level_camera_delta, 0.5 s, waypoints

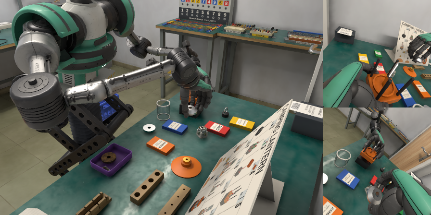R 88 421 687, 1 100 0, 50 -1 86, 40, tips 15 19 124, 22 74 125, 4 73 125, -12 68 122, -28 70 109. L 127 477 907, -42 55 -72, -86 1 51, 70, tips 15 -5 125, 23 -91 126, 6 -91 125, -10 -43 56, -22 -42 51. Base. Camera 561, 0 52 86, 100 1 0

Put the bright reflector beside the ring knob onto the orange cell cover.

R523430646500473500486t501511498i500494499m500496499l500500500 L500500500500500500485t501475498i500512501m500512498r500501500l501501501 B500500500
